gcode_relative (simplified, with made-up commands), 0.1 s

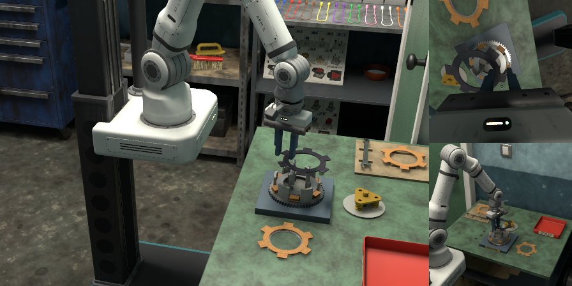R 428 -162 138, 0 0 -100, -96 28 0, 28. Base. Camera 555 -1464 890, -20 85 -49, 97 24 1

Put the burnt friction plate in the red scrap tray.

G91 G1 X19.4 Y-15.5 Z0.1 A0.0 B0.0 C-1.6 S0.1
